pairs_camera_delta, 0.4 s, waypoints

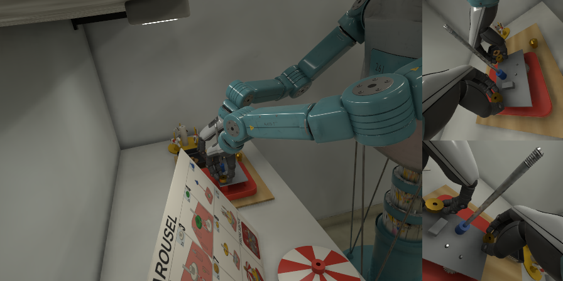R 11 54 932, 13 89 44, -99 14 2, 23, tips 15 27 124, 24 65 125, 6 65 125. L 36 105 821, 13 89 43, 70 23 -68, 23, tips 16 -27 125, 24 -66 125, 6 -64 125. Base. Camera 1338, -13 -89 -44

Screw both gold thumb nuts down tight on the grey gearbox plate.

R: position x=+0 y=+0 z=+0 rotation rx=-4.8 ry=-32.5 rz=-16.2 grip=+7 thumb thumb_x=+0 thumb_y=-3 thumb_z=+0 index index_x=+0 index_y=+4 index_z=+0 middle middle_x=+0 middle_y=+4 middle_z=+0 | L: position x=+0 y=-1 z=+1 rotation rx=-4.3 ry=-32.6 rz=-15.8 grip=+7 thumb thumb_x=+0 thumb_y=+3 thumb_z=+0 index index_x=+0 index_y=-3 index_z=+0 middle middle_x=+0 middle_y=-4 middle_z=+0 | base forward=+0 left=+0 turn_left=+0.0
